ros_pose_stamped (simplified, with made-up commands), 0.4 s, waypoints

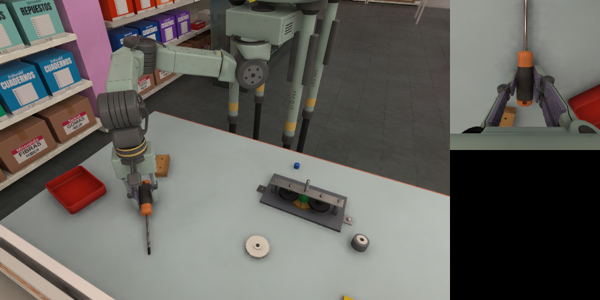R 759 28 22, 1 1 -100, 77 -64 0, 29. Base. Camera 1002 440 520, -64 -45 -63, -57 82 0
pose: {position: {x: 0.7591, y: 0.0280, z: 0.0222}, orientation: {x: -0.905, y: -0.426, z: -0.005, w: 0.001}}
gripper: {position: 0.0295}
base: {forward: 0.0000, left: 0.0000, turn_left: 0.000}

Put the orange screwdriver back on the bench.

pose: {position: {x: 0.7589, y: 0.0279, z: 0.0203}, orientation: {x: -0.907, y: -0.422, z: 0.000, w: 0.002}}
gripper: {position: 0.0455}
